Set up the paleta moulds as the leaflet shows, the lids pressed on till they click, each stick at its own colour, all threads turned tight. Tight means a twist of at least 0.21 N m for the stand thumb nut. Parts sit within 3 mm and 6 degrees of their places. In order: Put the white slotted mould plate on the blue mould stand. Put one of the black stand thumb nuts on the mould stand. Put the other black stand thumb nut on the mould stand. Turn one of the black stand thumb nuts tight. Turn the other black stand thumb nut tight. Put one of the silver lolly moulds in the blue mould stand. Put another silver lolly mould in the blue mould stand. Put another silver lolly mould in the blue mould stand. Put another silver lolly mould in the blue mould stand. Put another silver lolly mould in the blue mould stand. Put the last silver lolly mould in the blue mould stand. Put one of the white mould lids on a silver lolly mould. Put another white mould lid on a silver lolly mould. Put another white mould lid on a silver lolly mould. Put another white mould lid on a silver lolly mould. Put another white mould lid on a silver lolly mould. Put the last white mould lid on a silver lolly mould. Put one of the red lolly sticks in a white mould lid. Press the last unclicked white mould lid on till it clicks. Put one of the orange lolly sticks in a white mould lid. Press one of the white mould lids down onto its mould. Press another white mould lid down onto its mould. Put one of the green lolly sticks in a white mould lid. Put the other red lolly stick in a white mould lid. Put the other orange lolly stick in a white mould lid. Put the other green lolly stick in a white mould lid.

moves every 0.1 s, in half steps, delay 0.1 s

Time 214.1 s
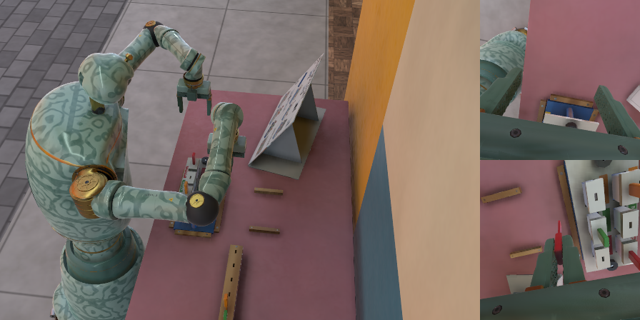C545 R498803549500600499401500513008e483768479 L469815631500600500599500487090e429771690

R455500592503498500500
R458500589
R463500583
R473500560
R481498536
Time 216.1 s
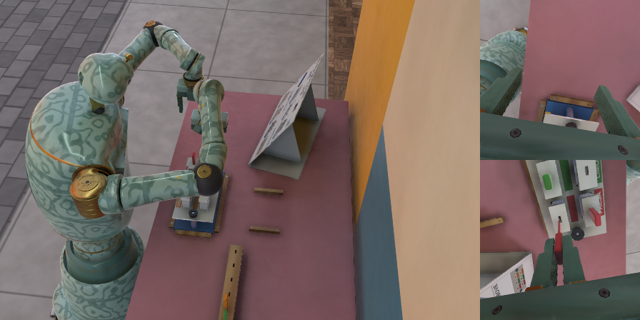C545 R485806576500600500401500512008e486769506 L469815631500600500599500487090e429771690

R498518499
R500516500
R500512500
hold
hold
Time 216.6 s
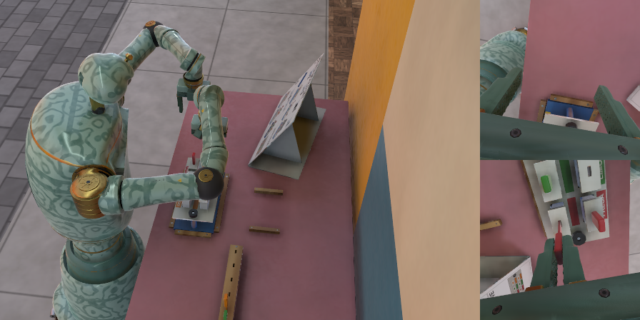C545 R485810576500600500401500512008e486773505 L469815631500600500599500487090e429771690

hold
R498514499
R498530499e502528501
R500544500
R499552502
R497546500
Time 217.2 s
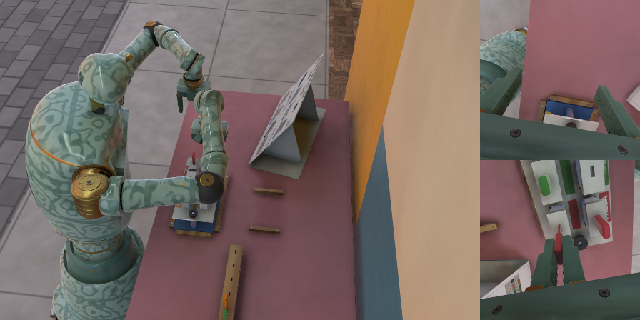C545 R485816576500600500401500512008e486778505 L469815631500600500599500487090e429771690

R498532499
R498518499
hold
hold
R500504500499500502514
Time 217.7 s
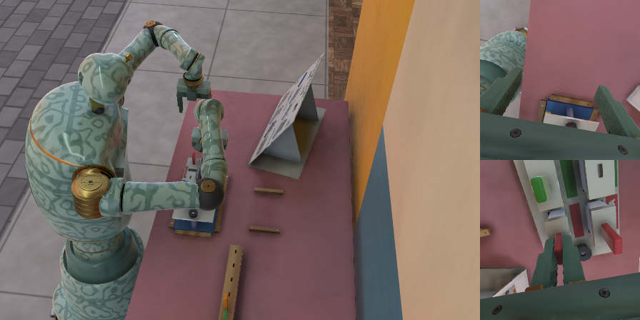C545 R485823576501600501401500512008e486783505 L469815631500600500599500487090e429771690

hold
hold
R498498499
R498496499
R498484499
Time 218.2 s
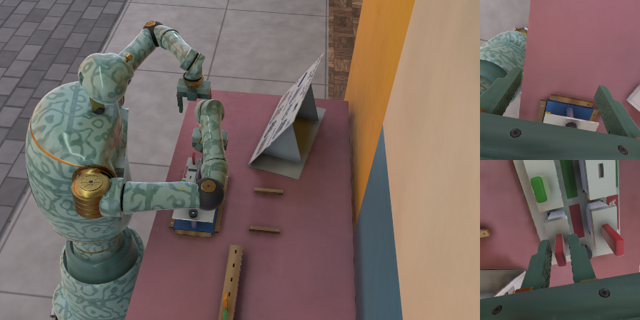C545 R485824576500600500401500512022e486783505 L469815631500600500599500487090e429771690

R498468499
R500444497
R500424490
R504428460
R507446429
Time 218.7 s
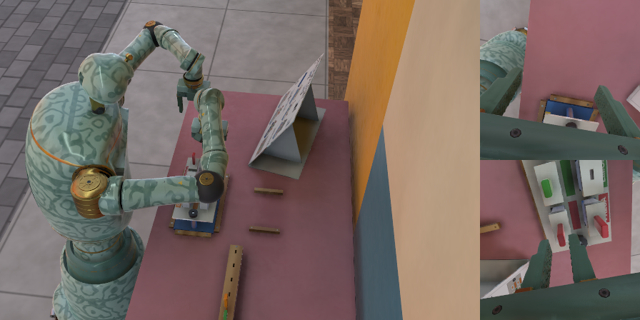C545 R485810574500600500401500512022e486775505 L469815631500600500599500487090e429771690

R511476409
R511502399
R512514395
R512516395
R511516396
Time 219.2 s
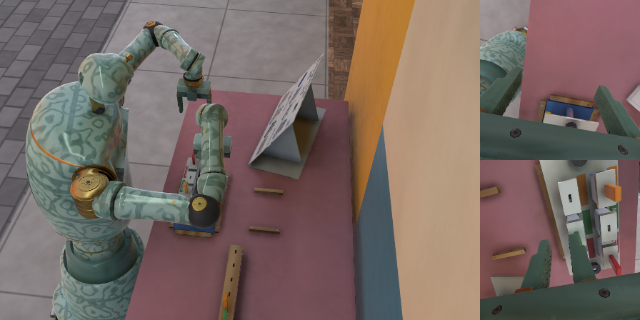C545 R489808548500600501401500512022e484772481 L469815631500600500599500487090e429771690

R511516396498498499500
R512516395
R512516395
R510516393
R511516396
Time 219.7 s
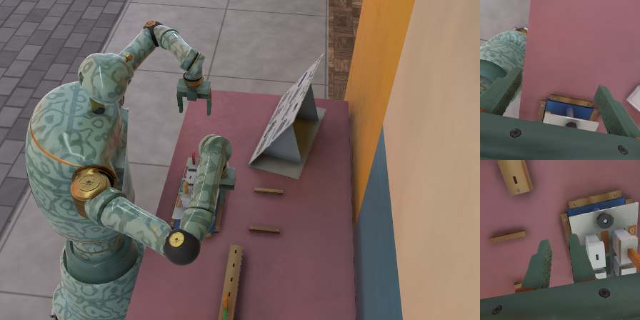C545 R492812519501600501401501511022e472775454 L469815631500600500599500487090e429771690

R512516395
R514516396
R512516397
R512516395
R512516395
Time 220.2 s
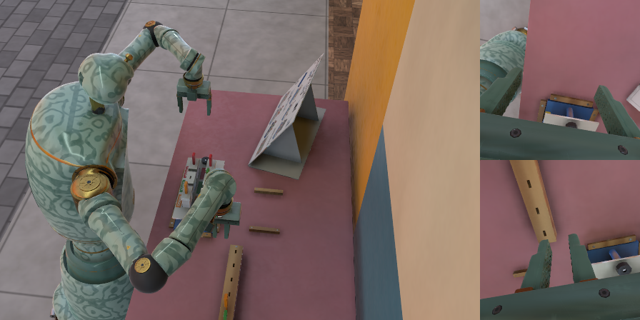C545 R496816490500600501401500511022e454776435 L469815631500600500599500487090e429771690

R511516396
R511514396
R512514397
R513514403
R512512410
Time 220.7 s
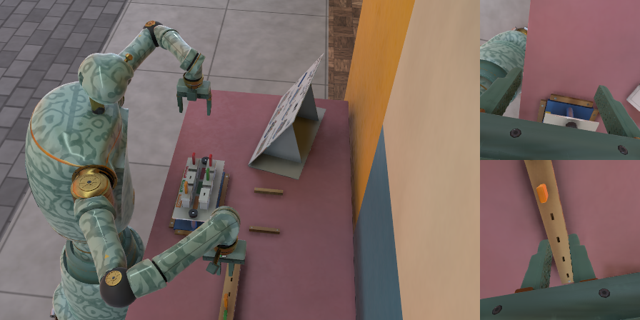C545 R499820461500600501401500511022e438777426 L469815631500600500599500487090e429771690

R508510435
R504506460
R502502481
hold
hold
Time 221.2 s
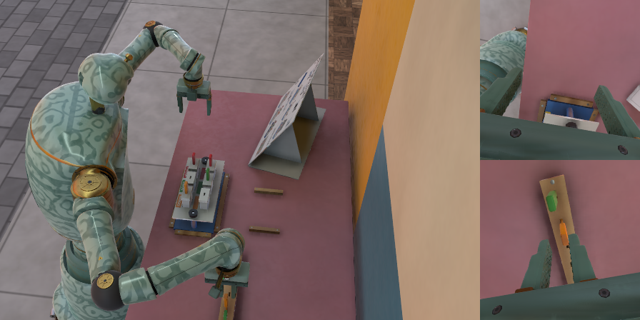C545 R501822449500600500401500511022e433778424 L469815631500600500599500487090e429771690

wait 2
R496510505
R493522509500498500500
R492534507
R495542503
R499538502
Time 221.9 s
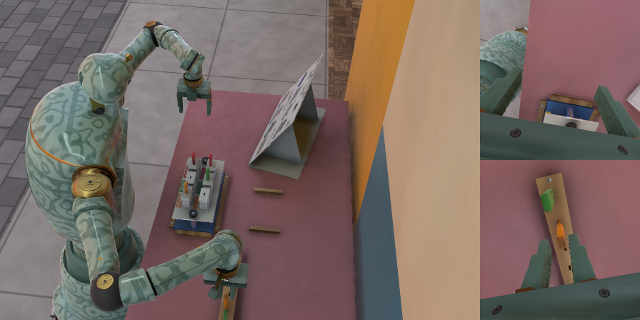C545 R500827450500600500400500510022e432779424 L469815631500600500599500487090e429771690

R500528500
R500516500
hold
hold
R497498500500500500478
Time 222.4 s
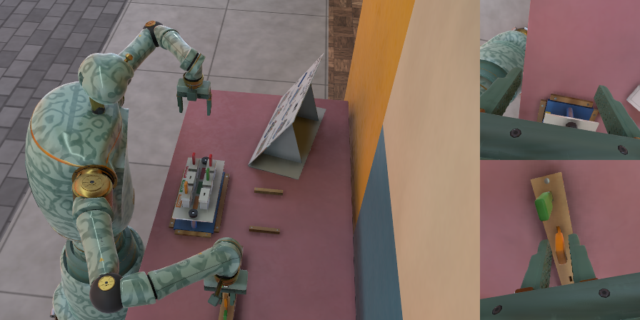C545 R500834450500600500400500510022e432780424 L469815631500600500599500487090e429771690

hold
hold
hold
hold
hold
R497486500
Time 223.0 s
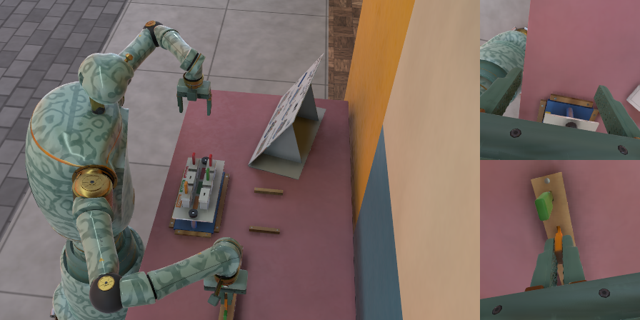C545 R500834450500600500400500510008e432780424 L469815631500600500599500487090e429771690

R497468500
R497446500
R498428503
R497414510
R495406522
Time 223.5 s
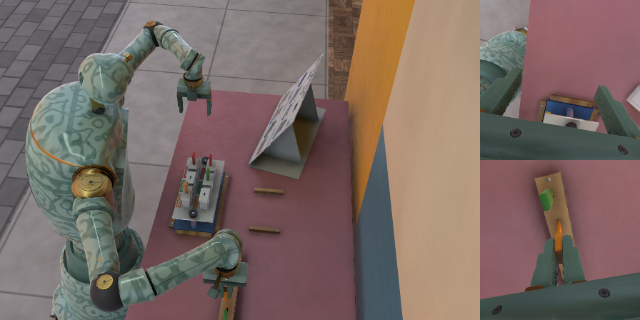C545 R500823450500600500401500510008e433778424 L469815631500600500599500487090e429771690

R490418548
R487436571
R483460589
R480482599e539488518
R478496602
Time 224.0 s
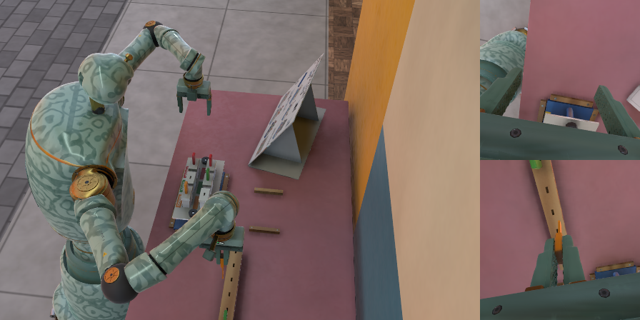C545 R497804465500600500401500510008e440774428 L469815631500600500599500487090e429771690

R479500603
R479500603
R480500606502502501500
R478500605
R479502603
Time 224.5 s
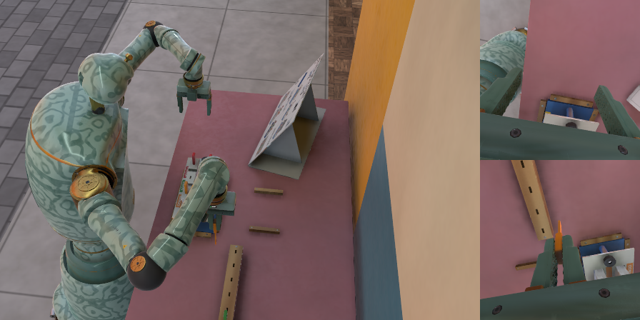C545 R491803494500600499401500511008e455773436 L469815631500600500599500487090e429771690

R479500603
R479500603
R480500606
R481502605
R480502599e547498586
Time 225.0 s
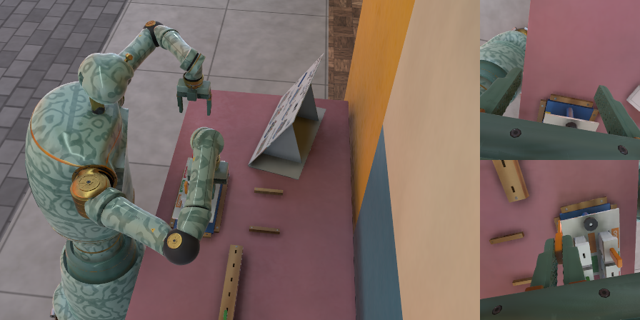C545 R486803522500600499401500511008e474774456 L469815631500600501599500487090e429771690

R482500590e536490580
R487500568e524494560
R491500544
R494500521
hold
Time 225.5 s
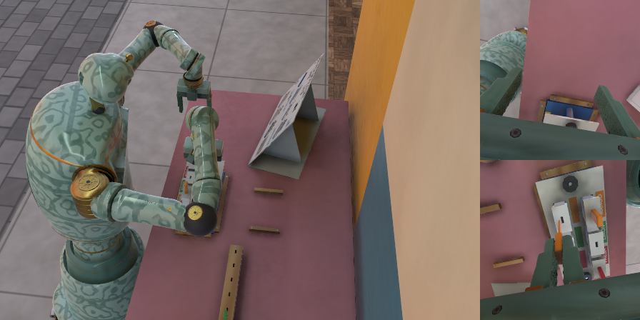C545 R482803543500600499401500511008e483773475 L469815631500600500599500487090e429771690

hold
hold
R498508496500502500500
R498518493
R497522495
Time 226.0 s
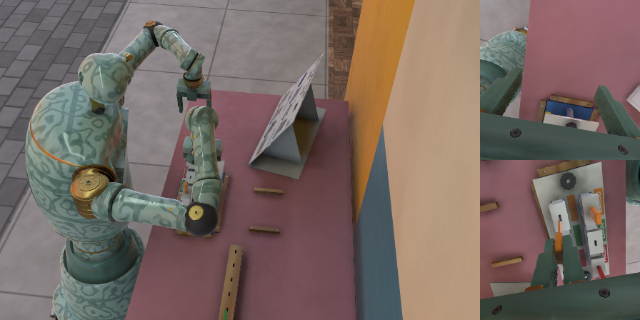C545 R481805543500600500401500512008e483773475 L469815631500600500599500487090e429771690

R497522498
R498518499
R500514500
R500508500
hold
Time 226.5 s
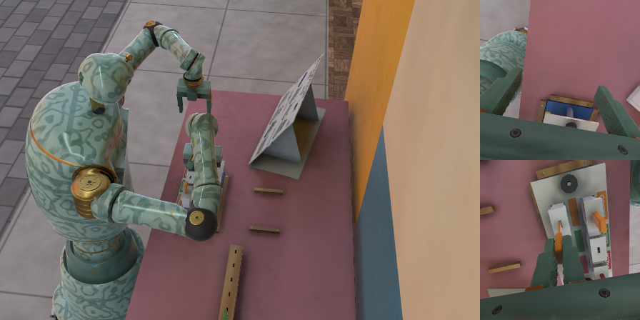C545 R481810543500600500401500512008e482777474 L469815631500600500599500487090e429771690

hold
R497514500
R497530500
R500544500
R500552500
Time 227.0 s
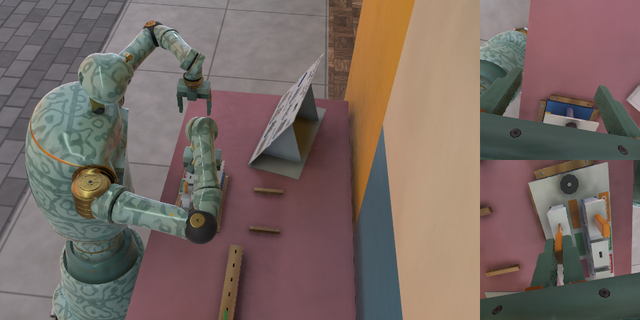C545 R481815543500600500401500512008e482780474 L469815631500600500599500487090e429771690

R498546499
R498534499
R500518500
hold
R500508500
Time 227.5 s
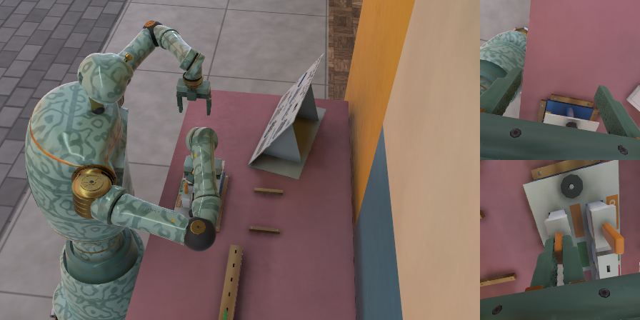C545 R481823543500600500401500512008e482786473 L469815631500600500599500487090e429771690

hold
R500508500500502500514
hold
R500508500500500500500
hold
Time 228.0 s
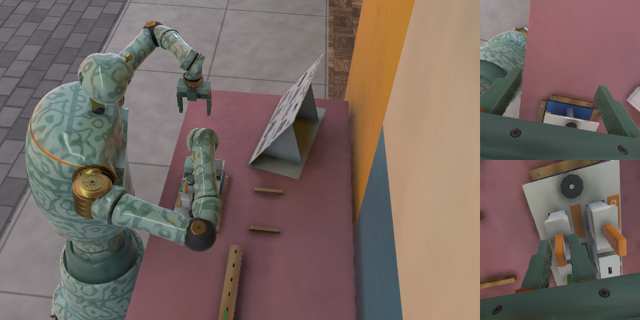C545 R481824543500600500401500513022e482787473 L469815631500600500599500487090e429771690

R497494500
R498482499
R498466499
R500442497
R502424488
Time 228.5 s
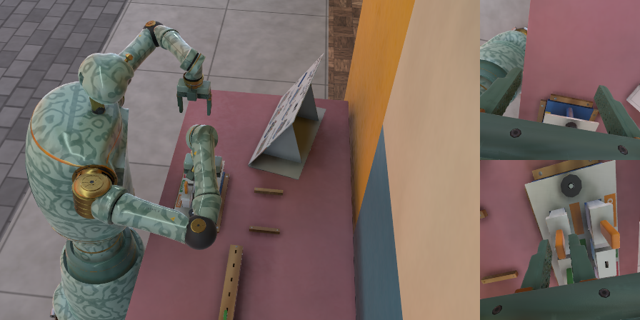C545 R481819543500600500401500512022e482785473 L469815631500600500599500487090e429771690

R506432457
R512452423
R515482404
R515506397500498500500
R516518396
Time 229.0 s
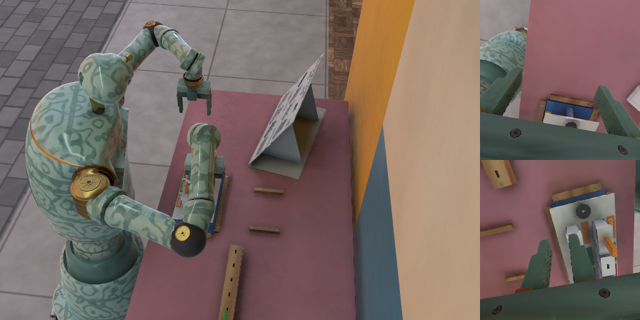C545 R484806525500600501401500512022e476775460 L469815631500600500599500487090e429771690

R518520394
R518520394
R516520393
R516518396
R518518394
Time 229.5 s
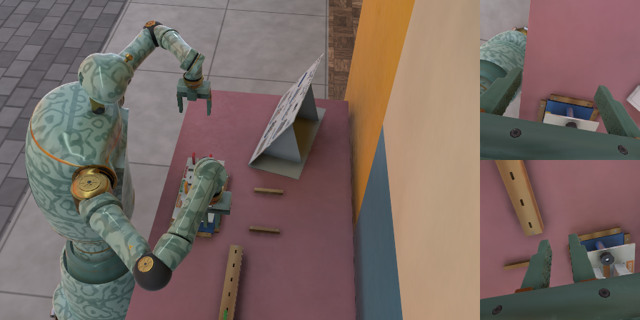C545 R489812496500600501401500512022e456776437 L469815631500600500599500487090e429771690

R518520394
R518520394
R516518396
R518518394
R519518395
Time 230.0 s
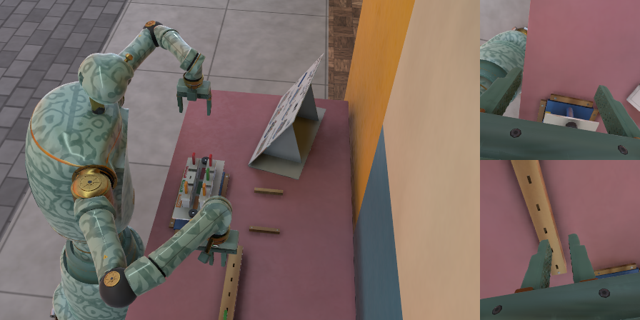C545 R494817467500600501401500512022e438777426 L469815631500600500599500487090e429771690

R518520394498498499500
R517520398
R516516406
R512512430
R506508457
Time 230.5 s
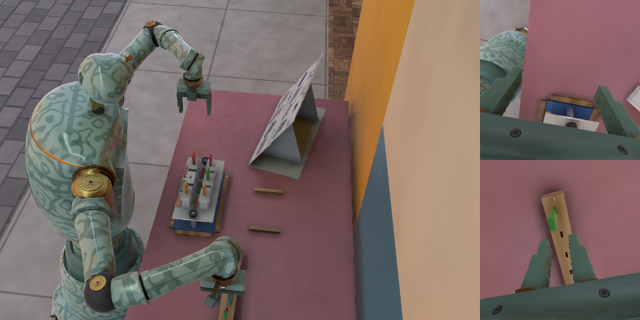C545 R499821440500600501401500511022e429778423 L469815631500600500599500487090e429771690

R503504480
hold
R500500500
hold
R500502500
R499512504500502500500
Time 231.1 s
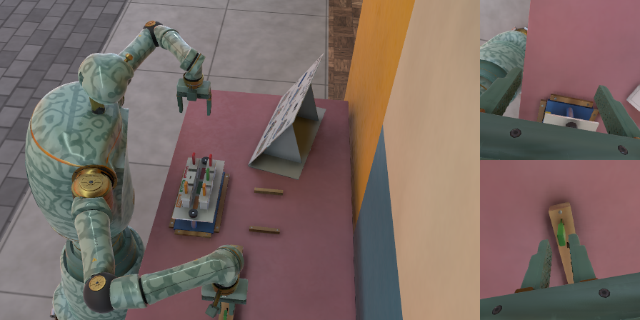C545 R500822436500600500401500511022e429778423 L469815631500600500599500487090e429771690

R498522509
R498534506
R499544502
R499540502
R499528502
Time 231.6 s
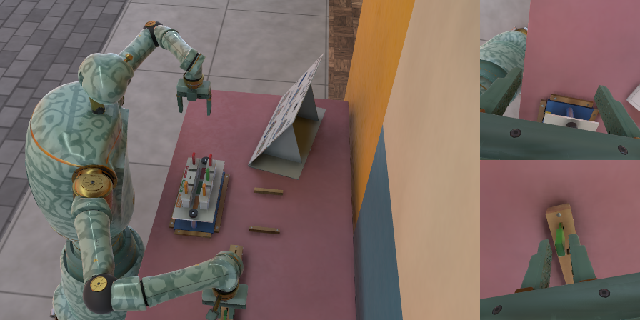C545 R499831437500600500401500512022e429779423 L469815631500600500599500487090e429771690

R500514500
hold
hold
R499498502500500500478
hold
